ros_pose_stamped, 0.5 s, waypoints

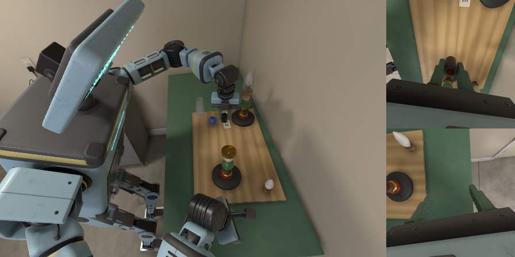R 502 -251 954, 40 8 -91, 16 -99 -1, 76. L 536 188 1005, 0 0 -100, 98 -20 0, 25. Base. Camera 419 -413 1598, -3 68 -74, 100 -4 -8
right_pose: {position: {x: 0.5021, y: -0.2512, z: 0.9535}, orientation: {x: -0.975, y: -0.079, z: -0.207, w: 0.022}}
right_gripper: {position: 0.0761}
left_pose: {position: {x: 0.5361, y: 0.1881, z: 1.0046}, orientation: {x: 0.773, y: 0.634, z: 0.001, w: 0.001}}
left_gripper: {position: 0.0251}
base: {forward: 0.0000, left: 0.0000, turn_left: 0.000}

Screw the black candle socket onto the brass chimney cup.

right_pose: {position: {x: 0.5025, y: -0.2521, z: 0.9525}, orientation: {x: -0.975, y: -0.079, z: -0.207, w: 0.023}}
left_pose: {position: {x: 0.5313, y: 0.0682, z: 1.0346}, orientation: {x: 0.790, y: 0.613, z: -0.002, w: 0.002}}
left_gripper: {position: 0.0168}
base: {forward: 0.0002, left: 0.0000, turn_left: 0.000}
